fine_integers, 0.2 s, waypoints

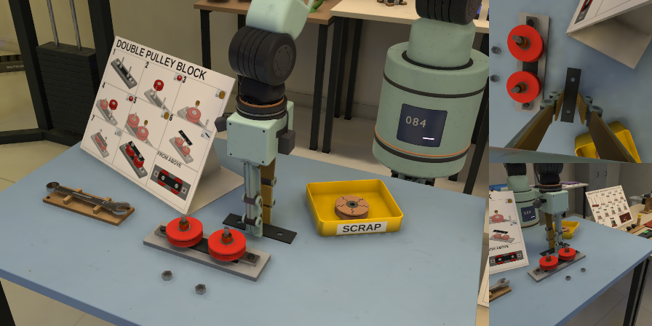R 793 -231 25, 0 0 -100, -100 2 0, 35. Camera 1529 75 635, -78 -36 -52, -42 91 0
79265,-23073,2532,-21996,22406,-11,3463

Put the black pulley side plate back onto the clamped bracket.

79265,-23074,8532,-22095,22307,-47,2515
